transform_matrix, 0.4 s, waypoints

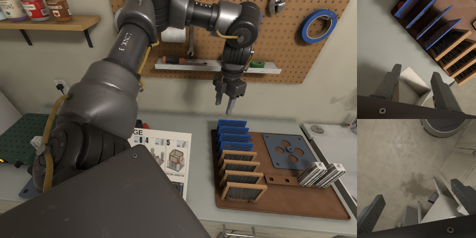R 340 -391 1238, 0 0 -100, 0 100 0, 110. L 526 364 1190, 0 0 -100, -12 -99 0, 51. Base. Head 54 43. Camera 99 67 1585, 43 59 -69, 81 -59 0
right matrix: -1.000 0.001 -0.001 0.340 0.001 1.000 0.001 -0.391 0.001 0.001 -1.000 1.238; gripper: 0.110
left matrix: 0.992 -0.123 -0.002 0.526 -0.123 -0.992 -0.003 0.364 -0.002 0.003 -1.000 1.190; gripper: 0.051
base: 0.000 0.000 0.000
head: 0.944 0.754

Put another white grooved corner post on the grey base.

right matrix: -1.000 0.001 -0.001 0.341 0.001 1.000 0.000 -0.390 0.001 0.000 -1.000 1.238
left matrix: 0.993 -0.114 0.000 0.525 -0.114 -0.993 -0.002 0.364 0.000 0.002 -1.000 1.190
base: 0.000 0.000 -0.243
head: 0.942 0.755
